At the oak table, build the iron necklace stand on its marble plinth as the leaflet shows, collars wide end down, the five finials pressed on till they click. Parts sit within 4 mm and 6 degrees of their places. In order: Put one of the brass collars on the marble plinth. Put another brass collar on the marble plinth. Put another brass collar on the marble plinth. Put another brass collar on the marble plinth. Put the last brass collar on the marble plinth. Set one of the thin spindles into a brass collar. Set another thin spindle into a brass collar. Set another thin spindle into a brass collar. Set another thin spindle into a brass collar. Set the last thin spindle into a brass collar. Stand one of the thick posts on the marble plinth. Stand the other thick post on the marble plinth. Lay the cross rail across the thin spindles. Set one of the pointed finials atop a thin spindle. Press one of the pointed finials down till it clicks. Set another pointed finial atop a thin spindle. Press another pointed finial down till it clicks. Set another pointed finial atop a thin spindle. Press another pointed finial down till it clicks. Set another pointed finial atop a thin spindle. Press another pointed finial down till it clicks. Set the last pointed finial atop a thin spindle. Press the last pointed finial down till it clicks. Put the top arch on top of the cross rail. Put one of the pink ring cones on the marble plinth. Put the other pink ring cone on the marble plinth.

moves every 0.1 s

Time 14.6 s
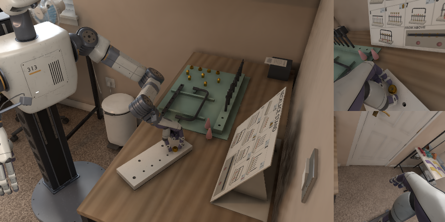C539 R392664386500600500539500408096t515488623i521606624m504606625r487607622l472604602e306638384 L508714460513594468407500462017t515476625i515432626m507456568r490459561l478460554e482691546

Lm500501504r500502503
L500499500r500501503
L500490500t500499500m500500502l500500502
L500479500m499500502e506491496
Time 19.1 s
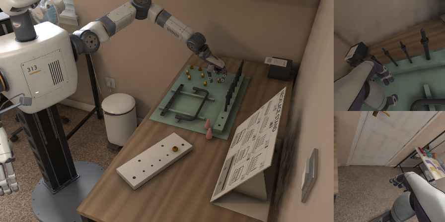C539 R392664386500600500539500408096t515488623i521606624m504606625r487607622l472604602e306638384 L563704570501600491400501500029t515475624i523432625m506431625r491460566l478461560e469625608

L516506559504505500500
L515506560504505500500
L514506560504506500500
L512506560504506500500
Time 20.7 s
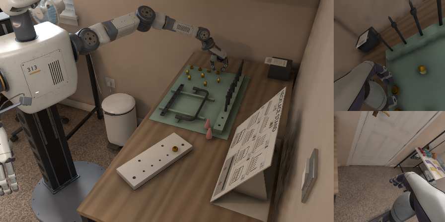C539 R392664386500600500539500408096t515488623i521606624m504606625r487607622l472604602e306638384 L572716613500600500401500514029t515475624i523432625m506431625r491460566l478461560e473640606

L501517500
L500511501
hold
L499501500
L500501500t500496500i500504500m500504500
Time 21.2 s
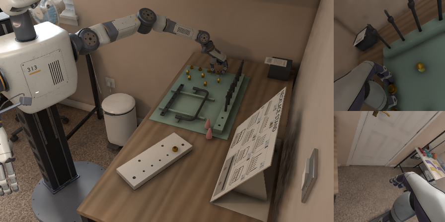C539 R392664386500600500539500408096t515488623i521606624m504606625r487607622l472604602e306638384 L572719613500600500401500513028t515475624i523432625m506431625r491460566l478461560e474642605

hold
Lm500504500
Lt500496500i500504500m500504500
Lt500496500i500504500m500504500
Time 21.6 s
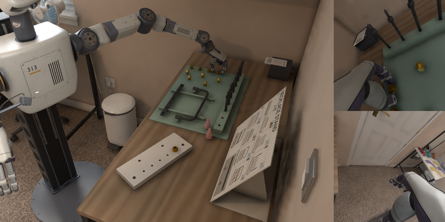C539 R392664386500600500539500408096t515488623i521606624m504606625r487607622l472604602e306638384 L572719613500600500401500513022t515473624i523436625m506436625r491460566l478461560e474642605

Lt500495500i500504500m500505500
Lt500494500i500504500m500505500
Lt500493499i500504500m500505500
Lt500498499i500504500m500499500
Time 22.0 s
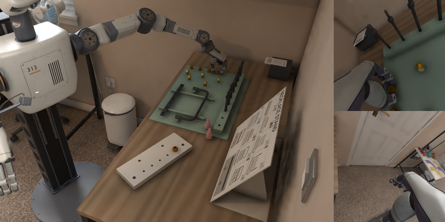C539 R392664386500600500539500408096t515488623i521606624m504606625r487607622l472604602e306638384 L572719613500600500401500513017t515472625i524440625m506440626r491460566l478461560e474642606

Lt500494499i500501500m500502499
Lt500492498i500501499m500503498r500500498l501500498
Lr500500497l501500497
hold
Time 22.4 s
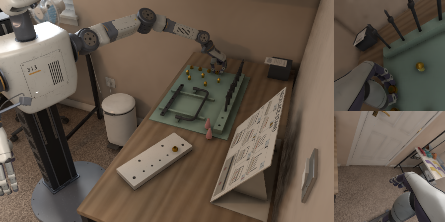C539 R392664386500600500539500408096t515488623i521606624m504606625r487607622l472604602e306638384 L572719613500600500401500513017t515472625i524441625m507440625r491460564l479461558e474642606

Lr499500497l500500498
hold
hold
L501491499r500499499l500499499
L500479496500501500500
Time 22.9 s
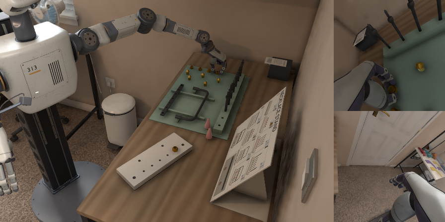C539 R392664386500600500539500408096t515488623i521606624m504606625r487607622l472604602e306638384 L572719613500600500401500514016t515471625i524440625m507440625r490460561l479461556e473642606

L498465484
L494461470500502500500
L491469455500503500500
L489483445500504500500
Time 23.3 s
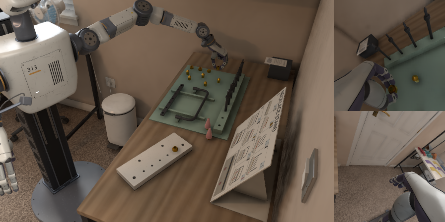C539 R392664386500600500539500408096t515488623i521606624m504606625r487607622l472604602e306638384 L570705604500600500401500516016t515471625i524440625m507440625r490459561l478460555e469632609

L488493439500505500500
L488496438500505500500
L486496438499505500500
L485496439499504500500
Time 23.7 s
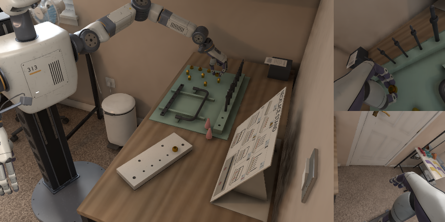C539 R392664386499600500539500408096t515488623i521606624m504606625r487607622l472604602e306638384 L566703580500600501402500522016t515471625i524440625m507440625r490459561l478460555e468627609

L484496440499504500500
L483496440500504500500
L482497440500505501500
L481496440500505501500
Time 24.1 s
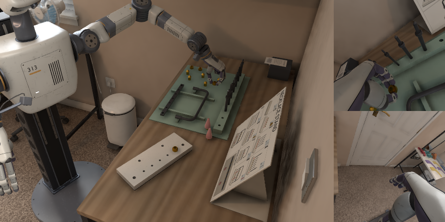C539 R392664386499600500539500408096t515488623i521606624m504606625r487607622l472604602e306638384 L559702557500600501404500528016t515471625i524440625m507440625r490459561l478460555e470628608

L479496441499505500500
L478496441499504500500
L477496442499504500500
L476496443500504500500
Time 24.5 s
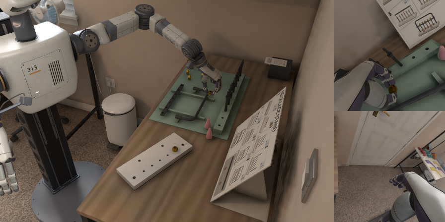C539 R392664386500600500539500408096t515488623i521606624m504606625r487607622l472604602e306638384 L551700535500600500406500533016t515471625i524440625m507440625r490459561l478460555e474639605

L475496443500505500500
L474496443500505500500
L472496443500505501500t501493499i499503499
L471496444500505501500
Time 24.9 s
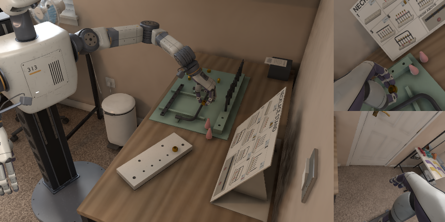C539 R392664386499600500539500408096t515488623i521606624m504606625r487607622l472604602e306638384 L541699513500600500408500539016t515471625i524440625m507440625r490459561l478460555e480655597

L470497445500504500500
L469497445500504500500
L468496446500505500500
L467496447500505500500
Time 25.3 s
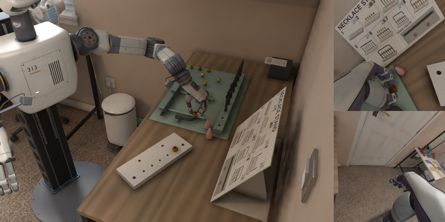C539 R392664386499600500539500408096t515488623i521606624m504606625r487607622l472604602e306638384 L529697492500600500410500544016t516471625i524440625m507440625r490459561l478460555e485669581

L466496448500505500500
L464496448500504500500
L464497449500504500500e507513450
L463499449500504500500
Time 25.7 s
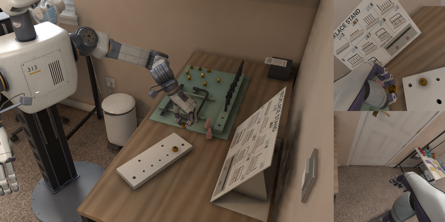C539 R392664386499600500539500408096t515488623i521606624m504606625r487607622l472604602e306638384 L516696472500600500413500549016t516471625i524440625m507440625r490459561l478460555e489676563

L464507451500505500500
L466518455500504500500
L475532466500503500500
L483540478500502500500
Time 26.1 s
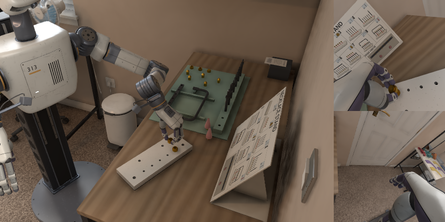C539 R392664386499600500539500408096t515488623i521606624m504606625r487607622l472604602e306638384 L503701455500600500416500554016t516471625i524440625m507440625r490459561l478460555e487682547

L492538490
L496527496
L499514499
hold
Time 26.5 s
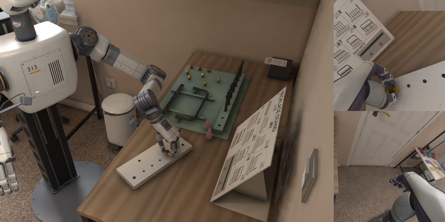C539 R392664386500600500539500408096t515488623i521606624m504606625r487607622l472604602e306638384 L501713452500600500416500554016t516471625i524440625m507440625r490459561l478460555e484687546

hold
hold
L501501500
L502502500
L502503500
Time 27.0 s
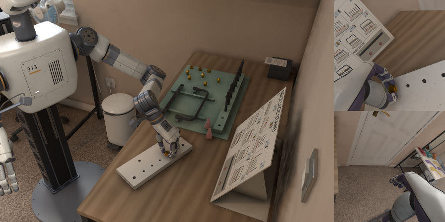C539 R392664386500600500539500408096t515488623i521606624m504606625r487607622l472604602e306638384 L501713452500600500416500554016t516471625i524440625m507440625r490459561l478460555e484687547

L501502500
hold
Lt500495499i500502500
Lt500498500i500501500m500501500
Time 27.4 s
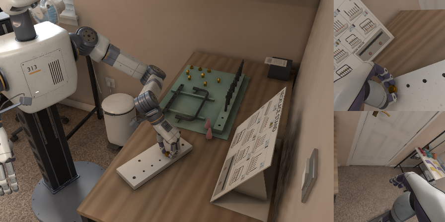C539 R392664386500600500539500408096t515488623i521606624m504606625r487607622l472604602e306638384 L501714452500600500416500554016t516471625i524440625m507440625r490459561l478460555e484687547

Lt500501500i500499500m500499500
Lt500503500i500497500m500497500
L500501500t500505500i500495500m500495500
Lt500506500i500493500m500492500r500500502l500500502
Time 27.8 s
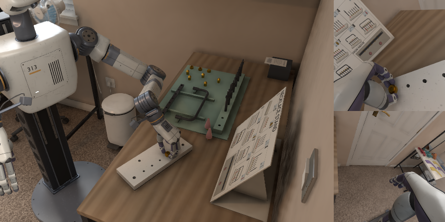C539 R392664386500600500539500408096t515488623i521606624m504606625r487607622l472604602e306638384 L501714452500600500416500554022t516474625i524437625m507437625r490459561l478460555e484687547

Lt500503499m500495500r500501503l500501503
Lt499502499
Lr500500502l501501502
Lr500500502
L500498500t500499500i500499500m500499500
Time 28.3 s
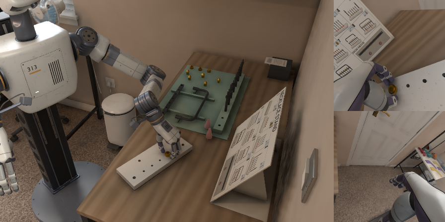C539 R392664386500600500539500408096t515488623i521606624m504606625r487607622l472604602e306638384 L501714452500600500416500554030t515476624i524432625m507432625r490460565l479461559e484687547

L500489501m499499500l500500501
L503478505e507489501
L512474519500499500500e509485515
L522478535e509482532
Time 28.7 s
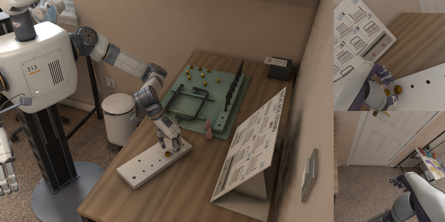C539 R392664386500600500539500408096t515488623i521606624m504606625r487607622l472604602e306638384 L503708455501600500416500554030t515475624i524431625m506431626r490460566l479461560e486684548

L530488548500498501500
L532495553
L532499554500498500500
L531500555m501500500
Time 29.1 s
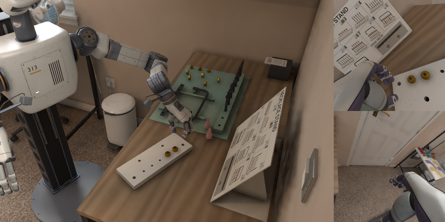C539 R392664386500600500539500408096t515488623i521606624m504606625r487607622l472604602e306638384 L514704474500600500415500552030t515475624i524431625m506431626r490460566l478461560e487678567

L530500556500498500500
L530500556500498500500
L529500557500498500500
L528500557500498500500
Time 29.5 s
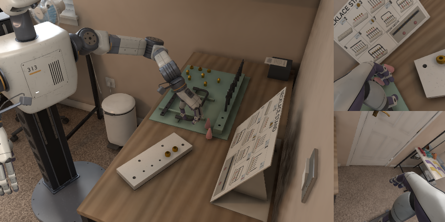C539 R392664386500600500539500408096t515488623i521606624m504606625r487607622l472604602e306638384 L526705495500600500414500550030t515475624i524431625m507431626r490460566l478461560e482667588

L526500557500498500500
L525500558500498500500
L524500558500498500500
L524500559
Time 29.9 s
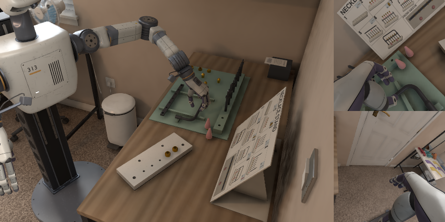C539 R392664386500600500539500408096t515488623i521606624m504606625r487607622l472604602e306638384 L536705517500600500412500548030t515475624i524431625m507431626r490460566l478461560e476646603

L522500559500498500500
L521500560e484450510
L520500561500498500500
L520499560500498500500
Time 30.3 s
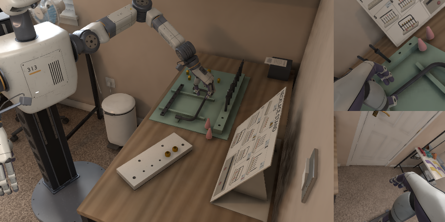C539 R392664386500600500539500408096t515488623i521606624m504606625r487607622l472604602e306638384 L544705540500600500411500546030t515475624i524431625m507431626r490460566l479461560e470626608

L519500561500498500500
L518500561500498500500
L516500561500498500500
L514500561500498500500
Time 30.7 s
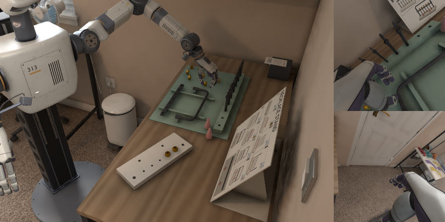C539 R392664386500600500539500408096t515488623i521606624m504606625r487607622l472604602e306638384 L551705563500600500410500544030t515475624i524431625m507431626r490460566l479461560e465619610

L514500563500498500500
L513501563500498500500
L512501562
L510501561501499500500
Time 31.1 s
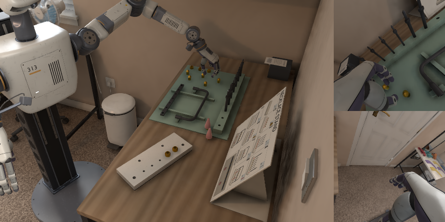C539 R392664386500600500539500408096t515488623i521606624m504606625r487607622l472604602e306638384 L556705587500600499409500541030t515475624i524431625m507431626r490460566l478461560e462624613

L509500562501498500500
L508501561
L507507557500498500500
L506514547
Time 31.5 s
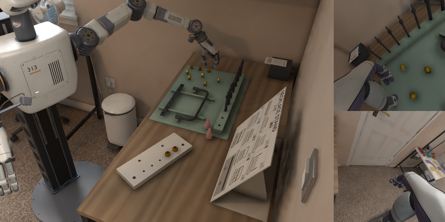C539 R392664386500600500539500408096t515488623i521606624m504606625r487607622l472604602e306638384 L559705610500600500408500539030t515475624i524431625m507431626r490460566l478461560e462630614

L504519530
L502519514
L500513504
hold
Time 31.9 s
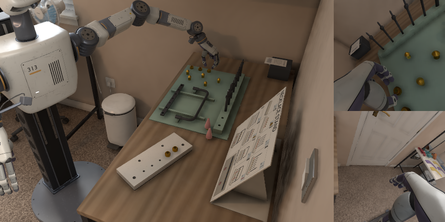C539 R392664386500600500539500408096t515488623i521606624m504606625r487607622l472604602e306638384 L560712618500600500408500539030t515475624i524431625m507431626r490460566l478461560e465635612

hold
L500500500
hold
L501504500
L501512499501499500500
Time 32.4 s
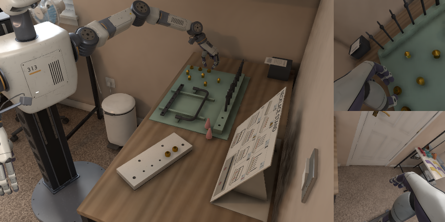C539 R392664386500600500539500408096t515488623i521606624m504606625r487607622l472604602e306638384 L560713619500600500408500539030t515475624i524431625m507431626r490460566l478461560e466635612

L501517499
L500519500
L500514501
hold
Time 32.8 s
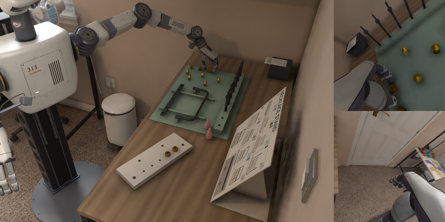C539 R392664386500600500539500408096t515488623i521606624m504606625r487607622l472604602e306638384 L560719619500600501408500538030t515475624i524431625m507431626r490460566l478461560e468638611

hold
hold
Lt500496500i500505500m500505500
hold
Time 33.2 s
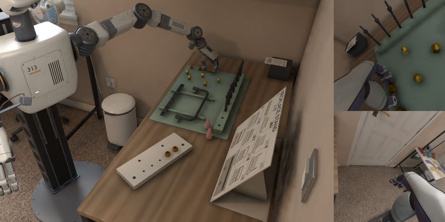C539 R392664386500600500539500408096t515488623i521606624m504606625r487607622l472604602e306638384 L561719619500600501408500538026t515474624i524432626m507433626r490460566l478461560e468638611

Lt500496500i500505500m500506500
Lt500496500i500506500m500506500
L499502500i500507500m500505500
Lt500496500i499508499m500506499
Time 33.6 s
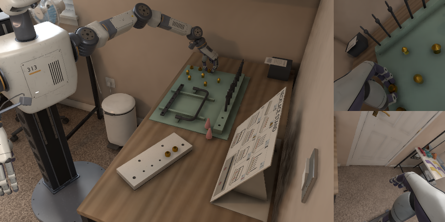C539 R392664386500600500539500408096t515488623i521606624m504606625r487607622l472604602e306638384 L561719618501600500407500538019t515471624i524435627m507439626r490460566l478461560e468638611

Lt500501500i499509499m500500499
Li499509499
Lt500497499i500503499m499502499
Lt500492498i499503498m499504499r500500499l500499498
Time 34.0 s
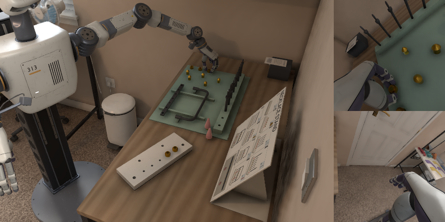C539 R392664386500600500539500408096t515488623i521606624m504606625r487607622l472604602e306638384 L561719618500600500407500538017t515472624i524439626m506439625r490460566l478461560e468638611

Lr500500497l501500497
Lt500494499i499504499l501500497
Lr500500497l501500498
Lr500499498l500499498
hold
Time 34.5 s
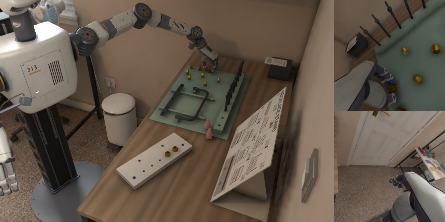C539 R392664386500600500539500408096t515488623i521606624m504606625r487607622l472604602e306638384 L561719618500600500407500538016t515470624i524438626m506440625r490459562l479460556e468638611

L500500500
L500492500
L500480498
L500463491
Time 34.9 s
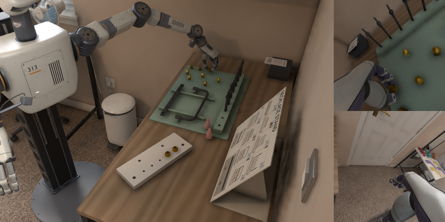C539 R392664386499600500539500408096t515488623i521606624m504606625r487607622l472604602e306638384 L561715618500600501408500538016t515471624i524439626m506440625r490459561l479460555e467636612

L499453481500501500500
L500457466
L501468453
L502483444499501500500
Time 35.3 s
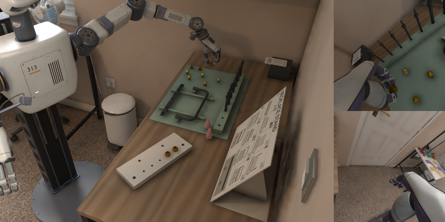C539 R392664386500600500539500408096t515488623i521606624m504606625r487607622l472604602e306638384 L561700604500600501408500539016t515471624i524439626m506440625r490459561l479460555e462629614

L501492441499502500500
L500497439e506492494
L499498438500502500500e509494492
L498499438500502500500
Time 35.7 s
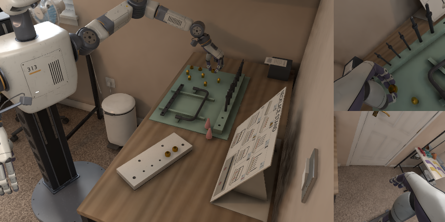C539 R392664386499600500539500408096t515488623i521606624m504606625r487607622l472604602e306638384 L561698581500600501409500541016t515471624i524439626m506440625r490459561l479460555e464625612

L496499439
L494498439499501500500
L492498440499502500500
L490499440
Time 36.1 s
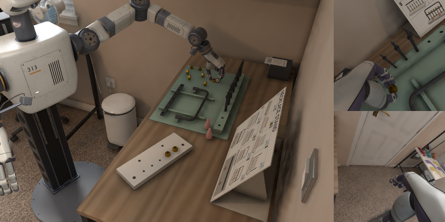C539 R392664386499600500539500408096t515488623i521606624m504606625r487607622l472604602e306638384 L558698558500600500410500544016t515471624i524439626m506440625r490459561l479460555e468627610

L489499441500502500500
L487498441
L485498440500502500500
L483498441
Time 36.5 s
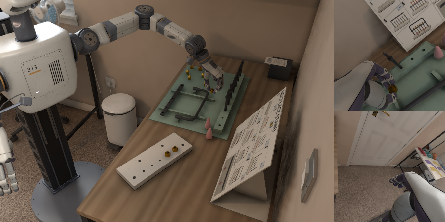C539 R392664386499600500539500408096t515488623i521606624m504606625r487607622l472604602e306638384 L553697535500600501411500545016t515471624i524439626m506440625r490459561l479460555e473638606

L481498442500502500500
L478498443
L476498443500502500500
L474499444
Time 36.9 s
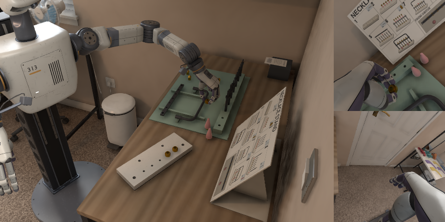C539 R392664386499600500539500408096t515488623i521606624m504606625r487607622l472604602e306638384 L544696513500600501412500547016t515471624i524439626m506440625r490459561l479460555e480652597

L473499445500502500500e516529468
L471499447500502500500
L469498447
L467498448500502501500
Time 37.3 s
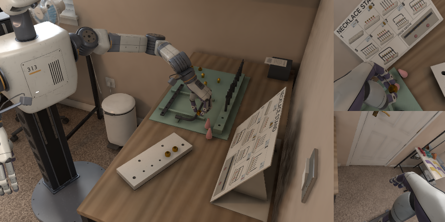C539 R392664386499600500539500408096t515488623i521606624m504606625r487607622l472604602e306638384 L533696493500600500413500549016t515471624i524439626m506440625r490459561l479460555e486663584

L466498449
L464499451500502500500
L462499452500502500500
L461499453500502500500
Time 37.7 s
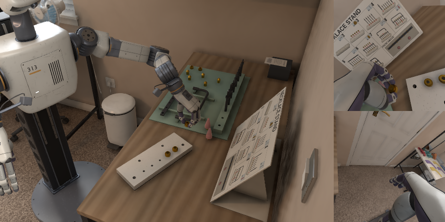C539 R392664386499600500539500408096t515488623i521606624m504606625r487607622l472604602e306638384 L519695474500600500414500551016t515471624i524439626m506440625r490459561l479460555e489671568

L460498454
L459499454500502500500e503511452
L459502456e500509453
L460511458500502500500e496512456
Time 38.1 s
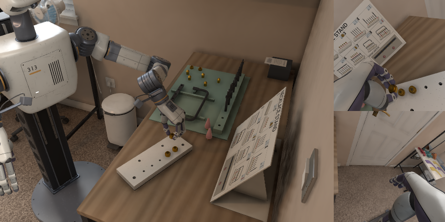C539 R392664386499600500539500408096t515488623i521606624m504606625r487607622l472604602e306638384 L504695457500600500415500553016t515471624i524439626m506440625r490459561l479460555e491676550

L464522462e492515461
L473534471
L482540481
L491536491
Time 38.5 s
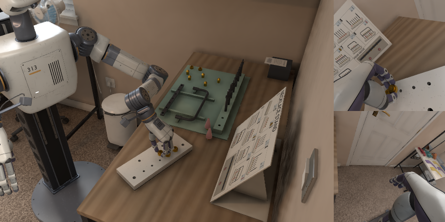C539 R392664386499600500539500408096t515488623i521606624m504606625r487607622l472604602e306638384 L494708446500600501415500553016t515471624i524439626m506440625r490459561l479460555e487682539

L496526497
L499513499
L500505500
hold
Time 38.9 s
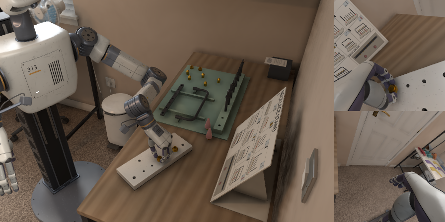C539 R392664386500600500539500408096t515488623i521606624m504606625r487607622l472604602e306638384 L493713446500600500415500553016t515471624i524439626m506440625r490459561l479460555e485685539

hold
L500500500
L500501500
L501503500
L501503500
hold
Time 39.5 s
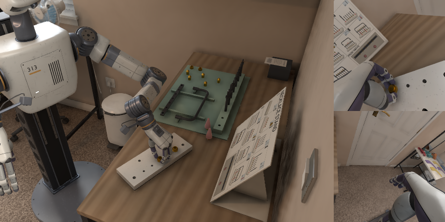C539 R392664386500600500539500408096t515488623i521606624m504606625r487607622l472604602e306638384 L494714446500600500415500553016t515471624i524439626m506440625r490459561l479460555e485686539

Lt500498499i500502499m500502499
Lt499500500i500501500m500499500
Lt500502500i500498500m500498500
Lt500504500i500495500m500495500
